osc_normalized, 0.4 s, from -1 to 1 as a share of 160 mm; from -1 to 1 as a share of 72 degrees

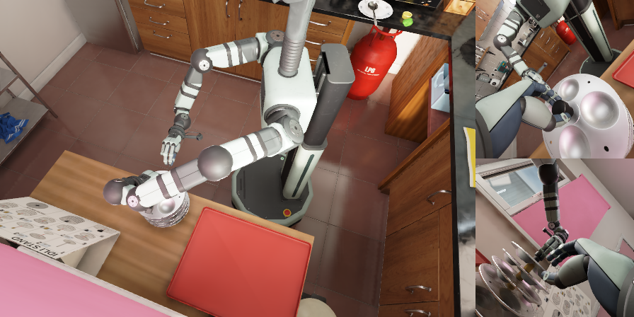R 472 229 148, 16 89 -42, 9 41 91, 20, tips 12 23 104, 20 56 106, 5 56 105, -8 34 55. L 496 349 176, -1 1 -100, 39 92 0, 25, tips 16 -20 104, 20 -57 105, 5 -58 105, -9 -36 47. Base. Camera 224 724 1049, 0 -49 -87, -100 0 0

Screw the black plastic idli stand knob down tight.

[0.001, -0.002, 0.000, 0.000, 0.000, 0.000, 0.50, 0.000, 0.000, 0.000, 0.000, 0.000, 0.000, 0.000, 0.000, 0.000, 0.000, 0.000, 0.000, 0.007, 0.003, 0.028, -0.004, -0.001, -0.323, 0.71, 0.005, 0.183, 0.067, 0.012, -0.081, 0.026, 0.000, -0.073, 0.025, 0.000, 0.000, 0.000, 0.000, 0.000, 0.000]
